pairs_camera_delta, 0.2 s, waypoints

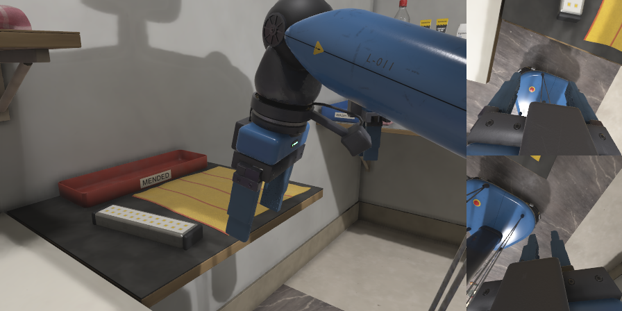R 288 -6 785, 2 97 26, 5 -26 96, 24. L 29 73 469, -17 89 42, 52 -28 80, 78. Base. Camera 293, -2 -96 -26

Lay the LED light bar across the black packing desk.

R: position x=+0 y=+0 z=+0 | L: position x=+0 y=+0 z=+0 | base forward=+35 left=+0 turn_left=+0.3
